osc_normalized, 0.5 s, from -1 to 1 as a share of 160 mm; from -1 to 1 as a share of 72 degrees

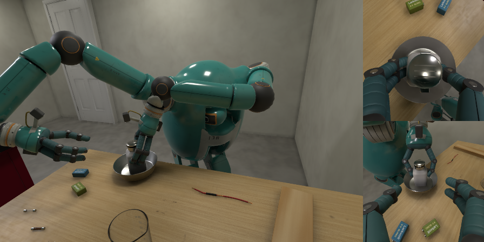R 206 -517 138, 8 90 -42, 100 -8 1, 81, tips 0 -50 145, 12 48 147, -12 48 147. L 205 -379 61, -6 -50 -87, -100 9 2, 50, tips 0 34 145, 12 -32 147, -12 -34 147. Camera 765 -428 389, -86 34 -38, 39 92 -8

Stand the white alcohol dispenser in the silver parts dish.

[0.003, 0.046, -0.023, 0.000, 0.000, 0.000, -0.29, 0.000, 0.000, 0.000, 0.000, 0.000, 0.000, 0.000, 0.000, 0.000, 0.001, 0.002, 0.003, 0.000, 0.000, 0.000, -0.02, 0.000, 0.126, 0.014, 0.000, -0.113, 0.010, 0.000, -0.112, 0.010]
